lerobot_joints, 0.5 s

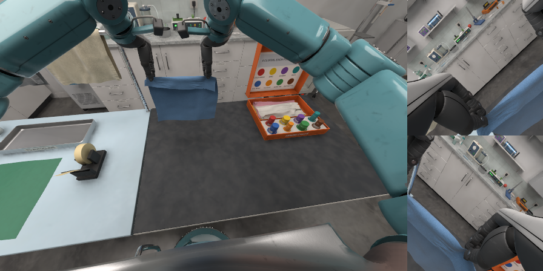R joints 100 22 -69 89 57 -94 60, 596 -84 294, 0 0 -100, 100 0 0, 0, tips 15 37 124, 21 50 125, 6 48 125. L joints 102 24 -72 88 60 -92 58, 600 100 300, 0 0 -100, -100 1 0, 0, tips 16 -33 125, 21 -46 124, 6 -44 124. Torso joints 275. Base. Head -8 52. Camera 155 -10 522, 61 -9 -79, -14 -99 0
{"right_j1.pos": 99.8, "right_j2.pos": 21.7, "right_j3.pos": -69.2, "right_j4.pos": 88.5, "right_j5.pos": 56.8, "right_j6.pos": -94.4, "right_j7.pos": 59.6, "right_grip.pos": 0, "right_thumb_x.pos": 15.1, "right_thumb_y.pos": 36.8, "right_thumb_z.pos": 124.3, "right_index_x.pos": 21.0, "right_index_y.pos": 49.7, "right_index_z.pos": 125.4, "right_middle_x.pos": 6.5, "right_middle_y.pos": 48.3, "right_middle_z.pos": 124.8, "left_j1.pos": 102.1, "left_j2.pos": 24.4, "left_j3.pos": -71.5, "left_j4.pos": 88.4, "left_j5.pos": 59.8, "left_j6.pos": -91.6, "left_j7.pos": 58.0, "left_grip.pos": 0, "left_thumb_x.pos": 15.8, "left_thumb_y.pos": -33.0, "left_thumb_z.pos": 124.7, "left_index_x.pos": 21.0, "left_index_y.pos": -45.6, "left_index_z.pos": 124.1, "left_middle_x.pos": 5.9, "left_middle_y.pos": -43.5, "left_middle_z.pos": 123.6, "t1.pos": 274.6, "forward.pos": 0.0, "left.pos": 0.0, "turn_left.pos": 0.0, "pan.pos": -7.9, "tilt.pos": 52.0}

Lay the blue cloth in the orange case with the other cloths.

{"right_j1.pos": 99.8, "right_j2.pos": 21.8, "right_j3.pos": -69.1, "right_j4.pos": 88.6, "right_j5.pos": 56.8, "right_j6.pos": -94.3, "right_j7.pos": 59.5, "right_grip.pos": 0, "right_thumb_x.pos": 19.3, "right_thumb_y.pos": 68.1, "right_thumb_z.pos": 109.7, "right_index_x.pos": 18.9, "right_index_y.pos": 28.5, "right_index_z.pos": 114.7, "right_middle_x.pos": 5.2, "right_middle_y.pos": 38.8, "right_middle_z.pos": 119.8, "left_j1.pos": 102.2, "left_j2.pos": 24.2, "left_j3.pos": -71.6, "left_j4.pos": 88.3, "left_j5.pos": 59.8, "left_j6.pos": -91.7, "left_j7.pos": 58.0, "left_grip.pos": 0, "left_thumb_x.pos": 19.3, "left_thumb_y.pos": -66.0, "left_thumb_z.pos": 110.5, "left_index_x.pos": 18.3, "left_index_y.pos": -27.1, "left_index_z.pos": 113.8, "left_middle_x.pos": 5.0, "left_middle_y.pos": -37.3, "left_middle_z.pos": 119.8, "t1.pos": 274.6, "forward.pos": 2.0, "left.pos": -120.7, "turn_left.pos": -0.1, "pan.pos": -8.0, "tilt.pos": 52.0}
